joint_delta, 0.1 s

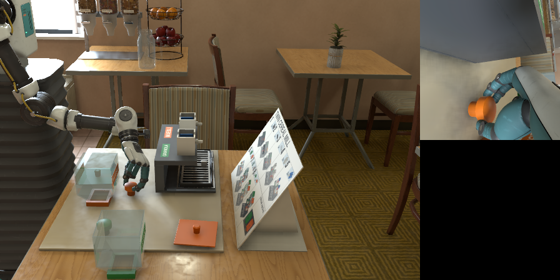R joints 16 0 68 -47 -74 40, 457 -355 804, -33 -38 -87, 76 -65 0, 34, tips 15 24 124, 24 73 125, 6 73 125, -10 40 61, -21 40 55. Torso joints 421. Base. Camera 658 -1543 1516, 4 91 -42, 100 -3 2

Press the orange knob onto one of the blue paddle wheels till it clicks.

R500501503502500496485t503525492i498486496m500488496r500500497l500500498 B500500500
